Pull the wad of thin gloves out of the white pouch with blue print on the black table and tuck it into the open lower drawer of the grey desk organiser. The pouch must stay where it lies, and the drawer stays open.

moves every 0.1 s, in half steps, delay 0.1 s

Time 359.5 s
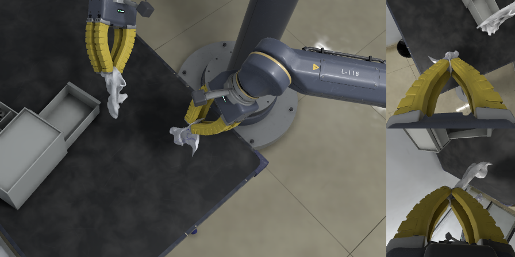C562 R480724397493559419572559537000e489728521 L530733372451587495459483590000e645682378

R454492499529496519500 L484526501494518511500
R451500492532494515500 L482528501494518511500
R447506490534494514500 L484528499494518511500
R449506490534494514500 L482526501494518511500
R449504492534492514500 L484526501492518511500
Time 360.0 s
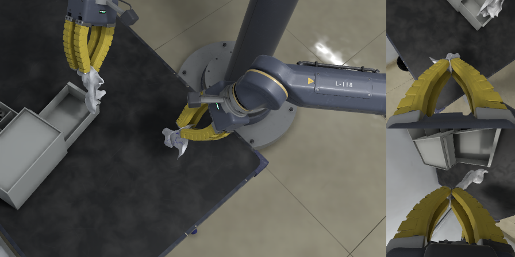C562 R468724396487575436562556554000e481713511 L526740373444583499474484595000e645688380

R449504490535492512500 L484528501492518513500
R447506492535492512500 L484528501494518513500
R451504490533494511500 L484524499494516511500
R468502495521496507500 L490516500497510508500
hold
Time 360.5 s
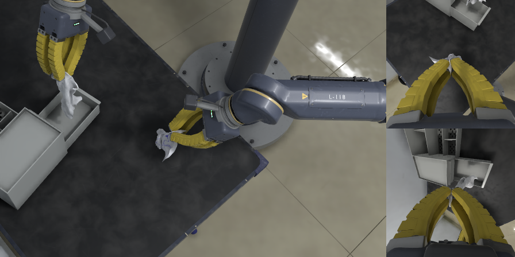C562 R455725393482590460553543573000e479697498 L521747373436577503491488599000e644694383

hold
hold
hold
hold
hold
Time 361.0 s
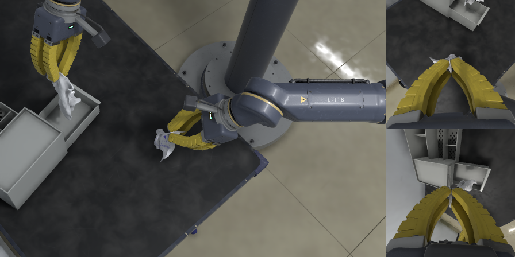C562 R455725393482590460553543573000e479697498 L521747373435576503491488599000e645695383

hold
hold
hold
hold
hold
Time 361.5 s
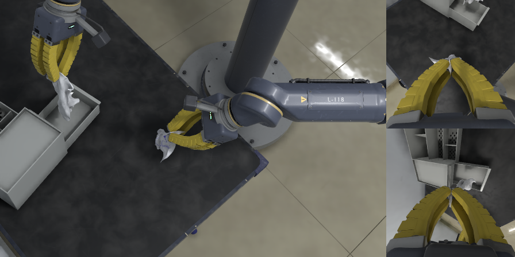C562 R455725393482590460553543573000e479697498 L521747373435576503491488599000e645695383

hold
hold
hold
hold
hold
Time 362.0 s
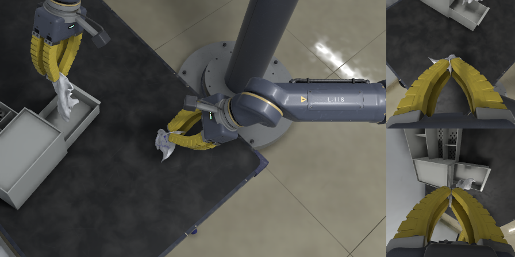C562 R455725393482590460553543573000e479697498 L521747373435576503491488599000e645694383

hold
hold
hold
hold
hold
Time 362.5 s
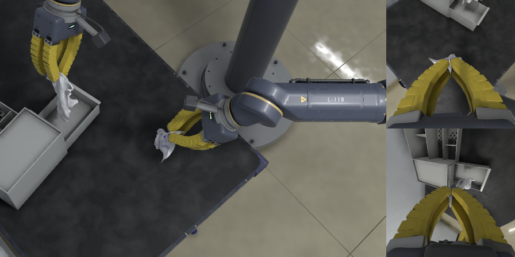C562 R455725393482590460553543573000e479697498 L521747373435576503491488599000e645694383

hold
hold
hold
hold
hold
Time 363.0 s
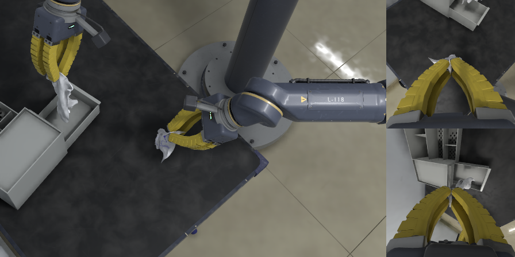C562 R455725393482590460553543573000e479697498 L521747373435576503491488599000e645694383

hold
hold
hold
hold
hold
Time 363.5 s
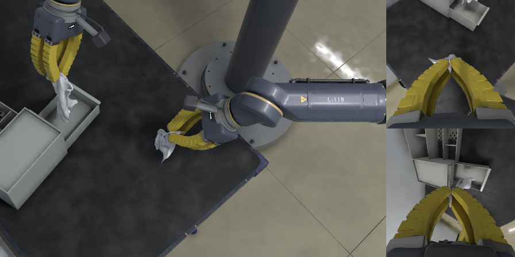C562 R455725393482590460553543573000e479697498 L521747373435576503491488599000e645695383

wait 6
R501518504 L484502499
R503536509 L466504499
R504548511 L456506499
R504544511 L460506498
R507544509 L460504498
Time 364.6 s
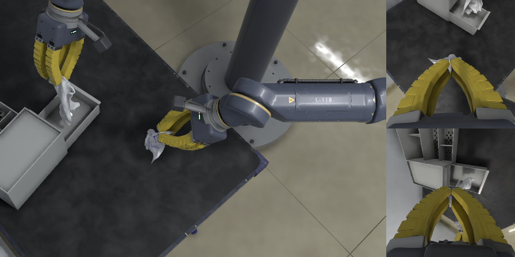C562 R456733395482590460553543573000e480702501 L514748373436576504491488599000e637696383

R503544509 L462506498498500500500
R503546507 L482518499
R502546502 L508532501
R500550498e505512505 L532534501500500500500
R499548496 L542524503
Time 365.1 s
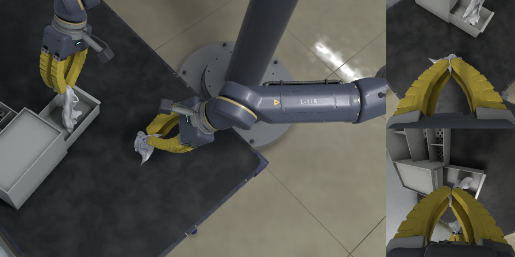C562 R456745396482590460553543573000e482707503 L512753373436577503491488599000e634698385

R497540495 L548520502
R497534491 L546518503
R495532491 L540522502
R493532491 L530522501
R493532491 L526524502
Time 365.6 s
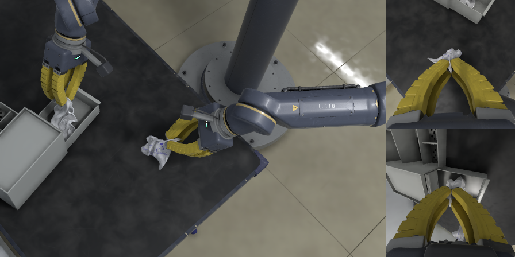C562 R455754394482590460553543573000e484708502 L522758373436576503491488599000e645700385

R495532491 L526524502
R496530489 L528522502
R494532489 L526522500
R494532487 L522524501
R494530489 L520522501
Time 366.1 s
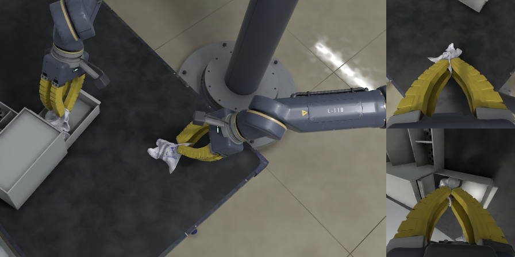C562 R453763391482590460553543573000e488708498 L529765374436576503491488599000e650702387

R497524491 L520520501
R497518495 L520522499
R498516498 L518522501
R498514498 L516520503
L512512502
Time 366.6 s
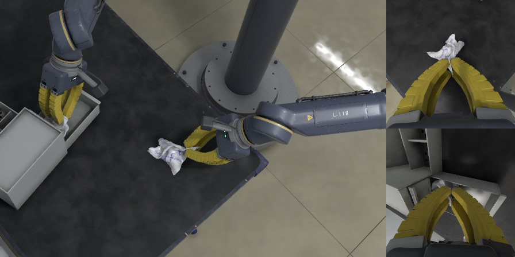C562 R453768390482590460553543573000e490707496 L534770374436577503491488599000e654704388

hold
R500500500
hold
hold
R500500500500500500520
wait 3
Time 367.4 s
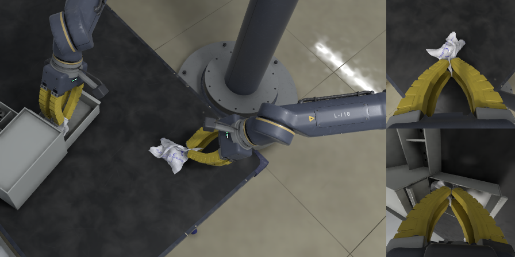C562 R453768390482590460553543573007e490707495 L534770374436577503491488599000e654704388

hold
hold
hold
R504490503
R507478509
R508472511
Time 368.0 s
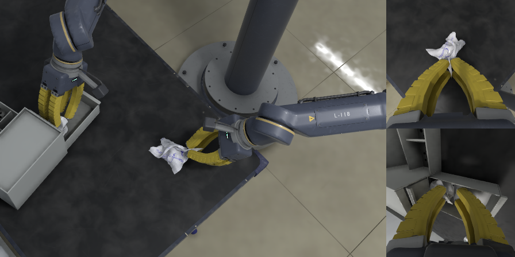C562 R454766391482590460553543573021e489708497 L534770374436577503491488599000e654704388

R506470513
R512458514e482502522
R518444517e478500523
R520434517
R520432515
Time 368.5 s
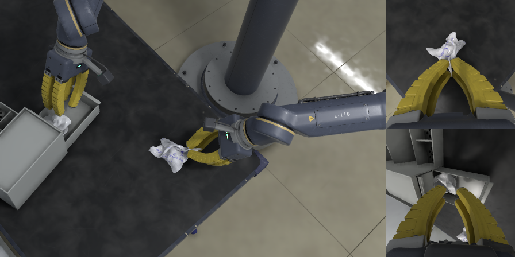C562 R456755394482590460553543573021e485709503 L534770374436577503491488599000e654704388

R520430517
R520432517
R514454512
R506480503
hold
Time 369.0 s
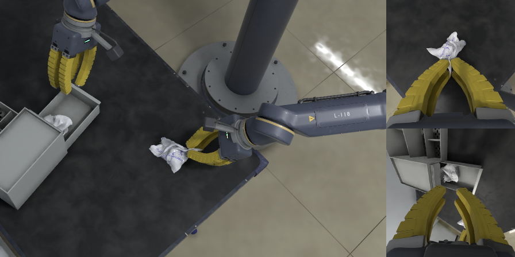C562 R461741398482590460553543573021e482709505 L534770374436577503491488599000e654704388

hold
hold
hold
hold
hold
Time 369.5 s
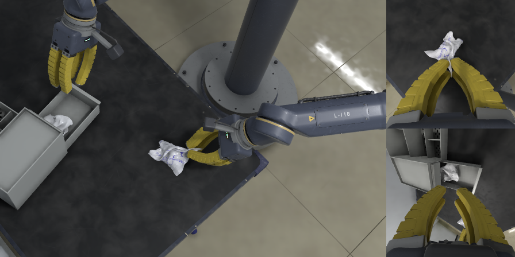C562 R461741398482590460553543573021e482708504 L534770374436577503491488599000e654704388

hold
hold
hold
hold
hold
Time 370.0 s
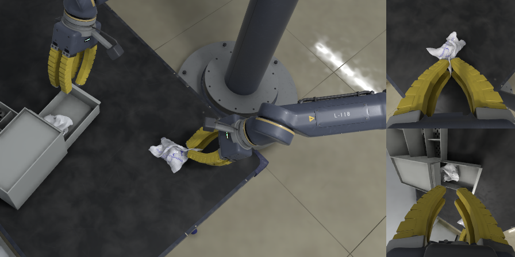C562 R461741398482590460553543573021e482708504 L534770374436577503491488599000e654704388

hold
hold
hold
hold
hold
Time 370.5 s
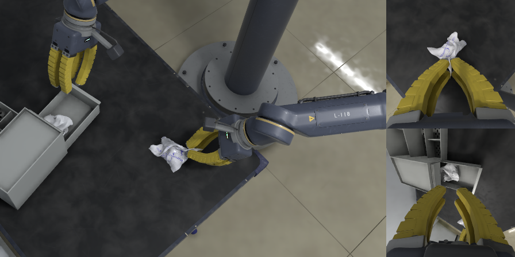C562 R461741398482590460553543573021e482708504 L534770374436577503491488599000e654704388

hold
hold
hold
hold
hold
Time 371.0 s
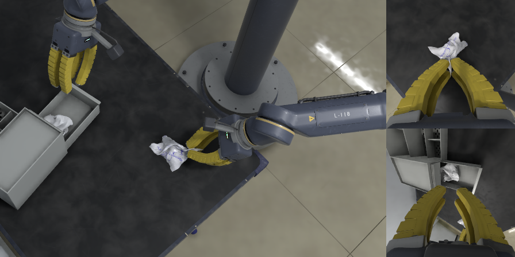C562 R461741398482590460553543573021e482708504 L534770374436577503491488599000e654704388

hold
hold
hold
hold
Le497486491
Le493466481
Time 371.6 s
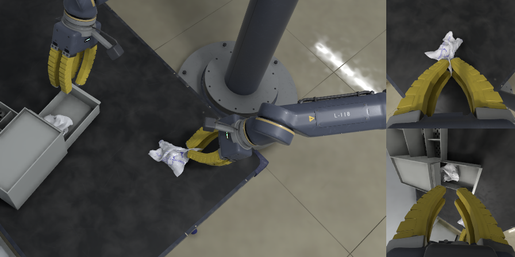C562 R461741398482590460553543573021e482708504 L534770374436577503491488599000e654703388

Le488452474
L500500500e486448473
Le484450475
Le481450477
Le479450478
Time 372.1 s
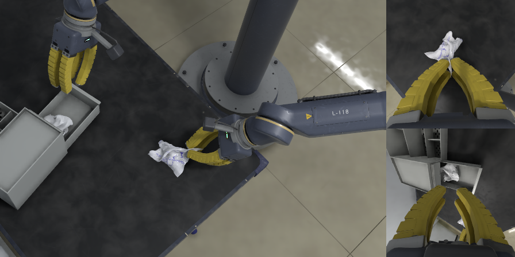C562 R461741398482590460553543573021e482708504 L534770374436576503491488599000e651691381

Le477450480
Le475450482
Le472450483
Le470452485
Le468452487
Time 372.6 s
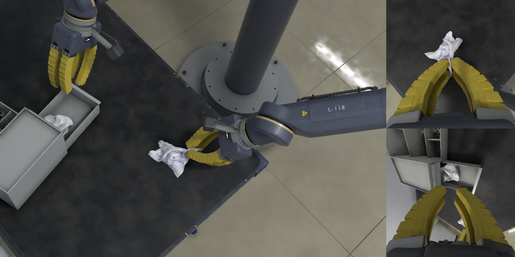C562 R461741398482590460553543573021e482708504 L534770374436576503491488599000e645678377

Le465452488
Le465454490
Le465456492
Le466460495
Le468466497
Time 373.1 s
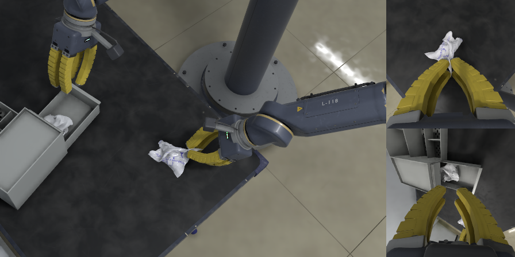C562 R461741398482590460553543573021e482708504 L534770374436576503491488599000e636667375

hold
Le478478499
hold
hold
Le488488500
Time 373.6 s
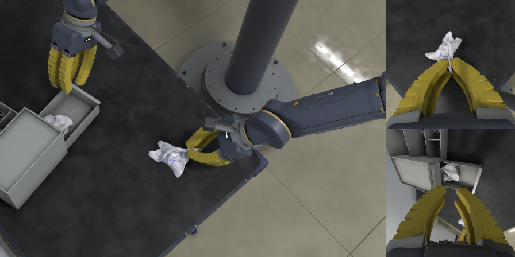C562 R461741398482590460553543573021e482708504 L534770374436577503491488599000e632663374

hold
R500500502
hold
Le490492500
hold
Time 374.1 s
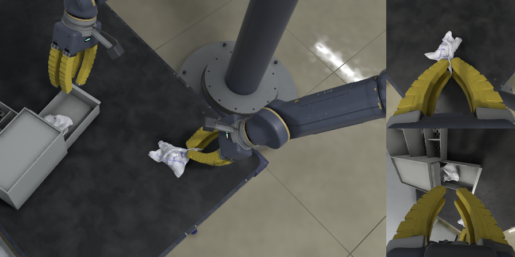C562 R461741398482590460553543573021e482708504 L534770374436577503491488599000e630661374

hold
hold
hold
hold
R508498501499486506519 L500500498500506500500
R516498503498470512500 L503500496500510500500
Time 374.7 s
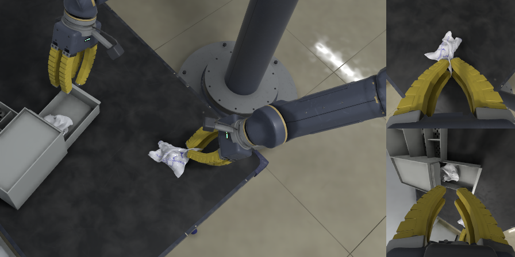C562 R461740398482590459550544575021e482709505 L534770374436577504493488599000e629660374

R522498503498464514500 L503500494500512500500e486488500
R522498503498464514500 L503500496500512500500e492494501
R522498503498462514500 L503500494500512498500e492496501
R519498505498462514500 L503500494500512498500e490494500
R520498503496462512500 L503500496500514500500e490496500
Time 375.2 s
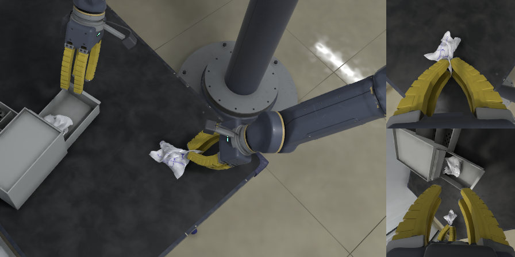C562 R467740399486586451513550585041e479711511 L535770373437577512504488599000e626658374

R522498503498462512500 L503500494500514500500
R519498505498464514500 L503500496500512500500
R520498503498464514500 L501500496500512500500
R522498503498464512500 L503500496500512500500
R522498503498462512500 L503500494500512500500
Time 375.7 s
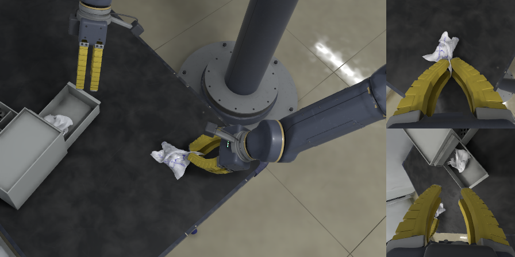C562 R473739400493584446480551583041e477711515 L536770371439577519515488598000e624657375

R519498505496462514500 L503500494500512500500
R522498503496462514500 L503500494500512500500e500508500
R520498503498464512500 L501500496500512500500
R522496503498464512500 L503500496500512500500
R519496505498464514500
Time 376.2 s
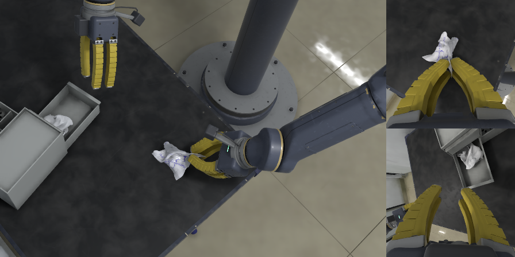C562 R478739401501582443448549570041e475711518 L536770370441577525525488596000e623658375

R521498505498462514500
R522498503498462514500
R522500503498464512500
R521506497498464512500 L500500498
R522514491498462512500
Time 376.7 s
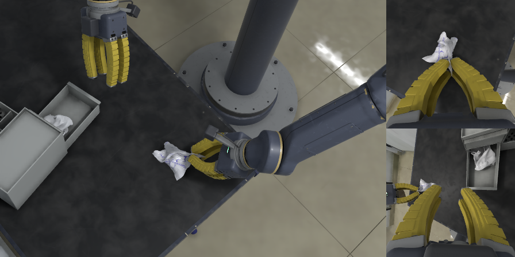C562 R483739402509582443425543550041e473710519 L536770370441577525525488596000e623658375

R523518485496462514500
R523518485496464514500
R523518485498464514500
R523518485498464514500
R522518487498464514500
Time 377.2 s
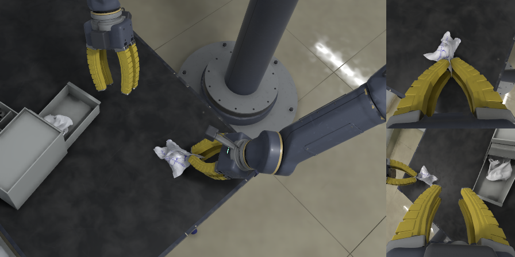C562 R489743398518582446408534521041e476710515 L536770370441577525525488596000e623658375

R522518487498462514500
R521518485498462514500
R520518487498464514500
R522518487498464514500
R522518487498464514500
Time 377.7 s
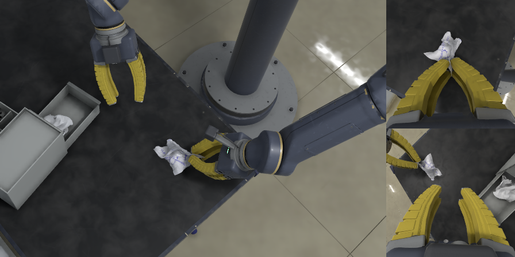C562 R494748394525584451403522489041e479709509 L536770370441577525525488596000e623658375

R523518485498462514500
R525518486496462514500
R522518487496464514500
R522518487498464512500
R520518487498464514500
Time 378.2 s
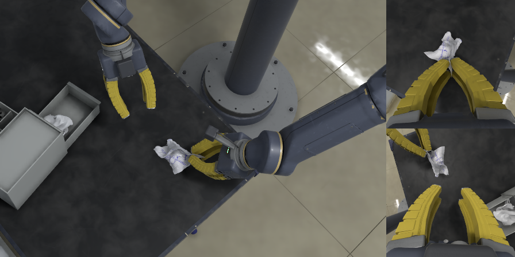C562 R501753391531586459412509454041e484708502 L536770370441577525525488596000e623658375

R523518485498464514500
R522520487498464514500
R520516487498466514500
R511510492498478510500
R505502497
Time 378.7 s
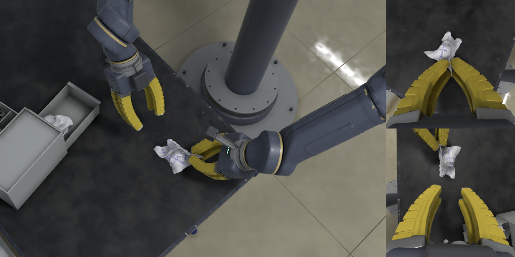C562 R505757388531588466426500432041e489706495 L536770370441577525525488596000e623658375

hold
hold
hold
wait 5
R527516486504496503497
R555532472509494507500
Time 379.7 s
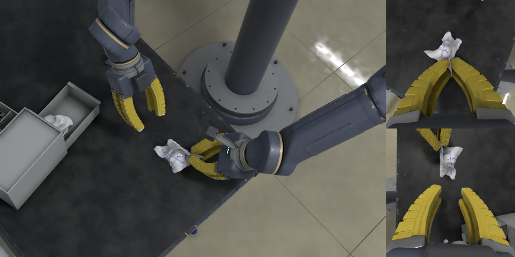C562 R505757388531588465426500433041e490705493 L536770370441577525525488596000e623658375

R574540465510492512500
R566538468510494512500
R544534479507496507500
R522528487
R507526495
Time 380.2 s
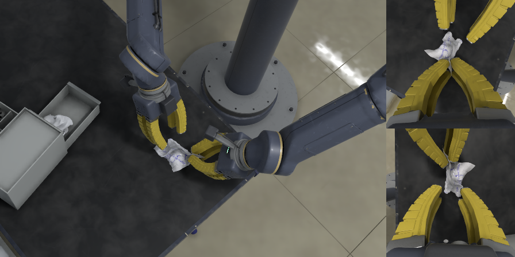C562 R520767380527593474430500429039e504704482 L536770370441577525525488596000e623658375

R507526495
R509524493
R509522495
R505514497
R500506498
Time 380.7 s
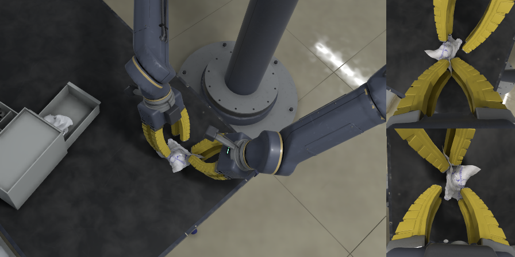C562 R522773379527593474430500429039e509704480 L536770370441577525525488596000e623658375

hold
hold
hold
R500502500500500500460
hold
hold
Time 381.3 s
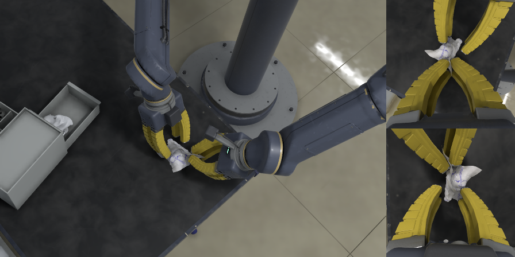C562 R522773379527593474430500429039e509704480 L536770370441577525525488596000e623658375

hold
hold
hold
hold
hold
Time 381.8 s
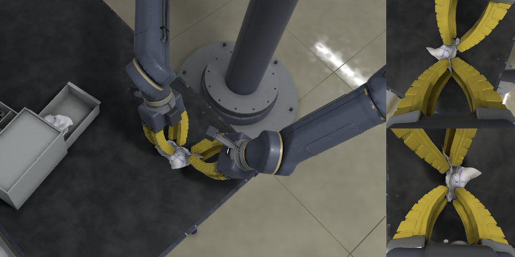C562 R522773379527593474430500429001e509704480 L536770370441577525525488596000e623658375

hold
hold
hold
hold
R495498505
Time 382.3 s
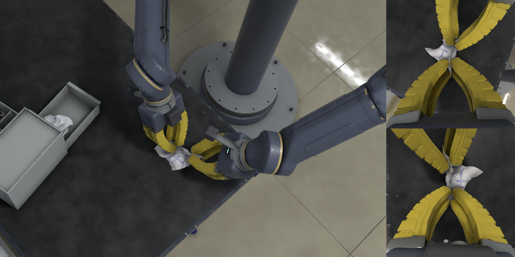C562 R522773379527593474430500429000e509704480 L536770370441577525525488596000e623658375

R490496511
R487494516
R489494517
R490494515
R488496514
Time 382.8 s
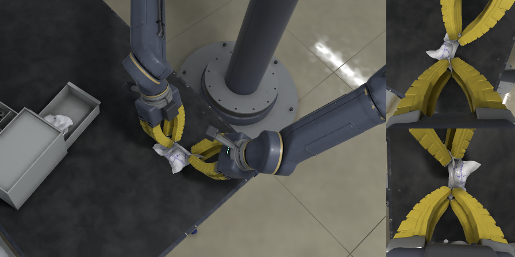C562 R519771383527593474430500429000e504706484 L536770370441577525525488596000e623658375

R488496514
R490496515
R493496509
hold
hold
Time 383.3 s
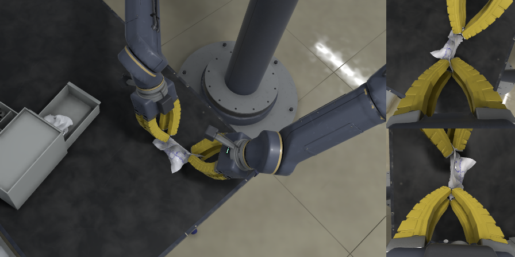C562 R517771385527593474430500429000e501707486 L536770370441577525525488596000e623658375

hold
hold
R495500505488500510500
R490500511478500521500
R487500516474500524500
R490496513472500524500
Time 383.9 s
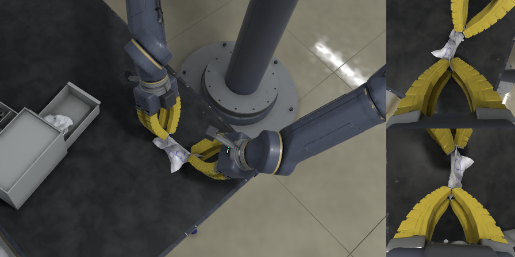C562 R515770387515591461431481430000e496712494 L536770370441577525526488596000e623658375

R490498515472500524500
R490498515472500526500
R488498514474500526500
R490498515474500526500
R486496514472500524500
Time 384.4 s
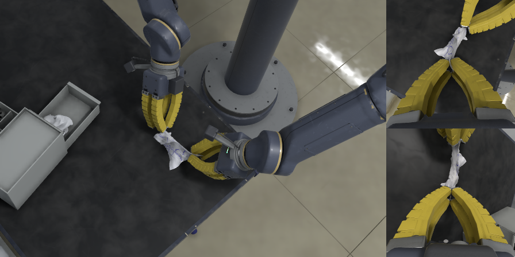C562 R513769390496580440439450438000e492721507 L536770370441577525526488596000e623658375

R488496514472500524500
R487498516472500526500 L502500498
R490498515474500524500
R490498511483502516500e502518529
R493500505493502507500
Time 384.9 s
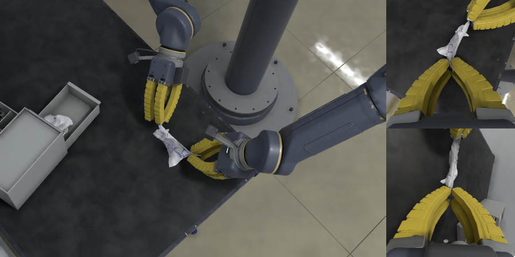C562 R511769393484565426449430450000e492729518 L536770370441577525526488596000e623659375

R496500501
hold
R494500501 L501498496
R489494494 L495492491
R484488487 L488486486e500500500
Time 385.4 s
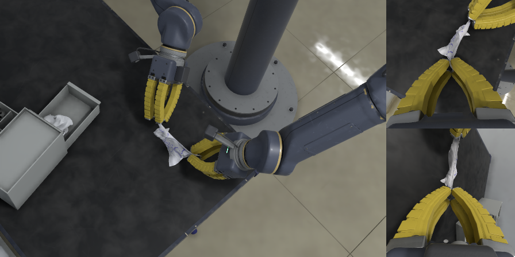C562 R510768392483564425450429450000e492728518 L535769369441577525526488596000e622658375

R480484485 L485482481
R480484483 L487486482
R480492483 L483492481
R481504481 L481502481e489518504
R481508479 L481506481e491526505
